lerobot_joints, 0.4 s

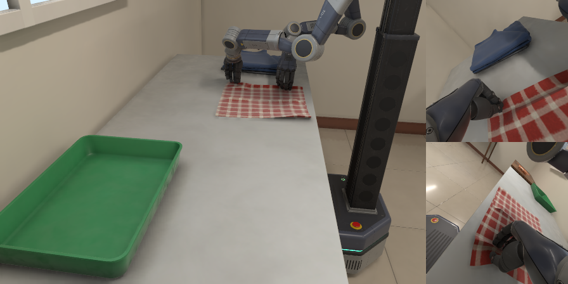R joints -38 -18 13 104 38 -69 -68, 256 -29 14, 0 1 -100, 8 100 1, 16, tips 16 33 123, 21 63 124, 4 65 125, -12 61 122, -28 62 109. L joints -6 31 -22 57 46 -71 -66, 478 -41 26, -5 -2 -100, -11 99 -1, 0, tips 14 -45 125, 21 -51 126, 4 -49 126, -13 -47 122, -28 -49 109. Torso joints 660. Base. Camera 341 1494 531, 14 -87 -47, -99 -16 0
{"right_j1.pos": -38.0, "right_j2.pos": -17.9, "right_j3.pos": 13.0, "right_j4.pos": 103.7, "right_j5.pos": 38.3, "right_j6.pos": -69.2, "right_j7.pos": -67.9, "right_grip.pos": 16, "right_thumb_x.pos": 15.6, "right_thumb_y.pos": 33.0, "right_thumb_z.pos": 122.8, "right_index_x.pos": 20.7, "right_index_y.pos": 62.8, "right_index_z.pos": 124.5, "right_middle_x.pos": 4.4, "right_middle_y.pos": 64.7, "right_middle_z.pos": 124.6, "right_ring_x.pos": -12.3, "right_ring_y.pos": 60.6, "right_ring_z.pos": 121.9, "right_little_x.pos": -27.6, "right_little_y.pos": 62.5, "right_little_z.pos": 109.5, "left_j1.pos": -5.8, "left_j2.pos": 30.5, "left_j3.pos": -21.8, "left_j4.pos": 57.4, "left_j5.pos": 46.4, "left_j6.pos": -71.0, "left_j7.pos": -66.1, "left_grip.pos": 0, "left_thumb_x.pos": 13.8, "left_thumb_y.pos": -44.9, "left_thumb_z.pos": 124.9, "left_index_x.pos": 20.8, "left_index_y.pos": -51.3, "left_index_z.pos": 125.9, "left_middle_x.pos": 4.0, "left_middle_y.pos": -48.5, "left_middle_z.pos": 126.0, "left_ring_x.pos": -12.8, "left_ring_y.pos": -47.2, "left_ring_z.pos": 121.6, "left_little_x.pos": -27.8, "left_little_y.pos": -49.3, "left_little_z.pos": 109.4, "t1.pos": 659.8, "forward.pos": 0.0, "left.pos": 0.0, "turn_left.pos": 0.0}

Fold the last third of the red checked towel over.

{"right_j1.pos": -38.2, "right_j2.pos": -17.7, "right_j3.pos": 12.4, "right_j4.pos": 103.4, "right_j5.pos": 37.9, "right_j6.pos": -68.7, "right_j7.pos": -67.4, "right_grip.pos": 14, "right_thumb_x.pos": 15.5, "right_thumb_y.pos": 32.8, "right_thumb_z.pos": 123.4, "right_index_x.pos": 20.7, "right_index_y.pos": 60.9, "right_index_z.pos": 124.4, "right_middle_x.pos": 4.4, "right_middle_y.pos": 63.3, "right_middle_z.pos": 124.5, "right_ring_x.pos": -12.3, "right_ring_y.pos": 58.9, "right_ring_z.pos": 121.9, "right_little_x.pos": -27.6, "right_little_y.pos": 59.8, "right_little_z.pos": 109.5, "left_j1.pos": -5.8, "left_j2.pos": 30.6, "left_j3.pos": -21.8, "left_j4.pos": 57.3, "left_j5.pos": 46.4, "left_j6.pos": -71.0, "left_j7.pos": -66.2, "left_grip.pos": 0, "left_thumb_x.pos": 17.3, "left_thumb_y.pos": -65.5, "left_thumb_z.pos": 116.7, "left_index_x.pos": 19.7, "left_index_y.pos": -38.6, "left_index_z.pos": 121.0, "left_middle_x.pos": 4.7, "left_middle_y.pos": -42.6, "left_middle_z.pos": 122.9, "left_ring_x.pos": -12.8, "left_ring_y.pos": -47.6, "left_ring_z.pos": 121.6, "left_little_x.pos": -27.7, "left_little_y.pos": -49.2, "left_little_z.pos": 109.4, "t1.pos": 659.7, "forward.pos": 0.0, "left.pos": -0.1, "turn_left.pos": 0.0}
